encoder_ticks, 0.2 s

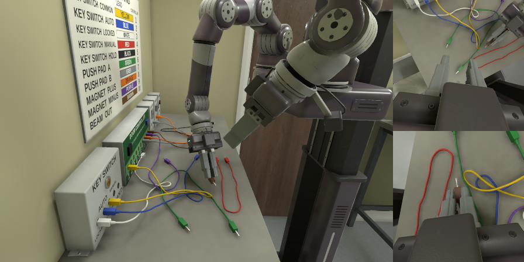R joints -36 57 29 88 -83 -34 12, 301 146 58, -21 54 -82, 94 34 -2, 11. L joints 63 18 18 135 -111 -38 16, 275 333 260, 46 -35 -82, -58 -82 2, 31. Torso joints 883. Base. Camera 364 727 419, -2 -93 -36, -100 1 4
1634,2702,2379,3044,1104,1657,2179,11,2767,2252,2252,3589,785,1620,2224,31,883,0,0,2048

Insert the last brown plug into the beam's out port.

1713,2608,2440,3126,1176,1647,2106,0,2766,2251,2252,3589,785,1620,2225,31,883,0,0,2048
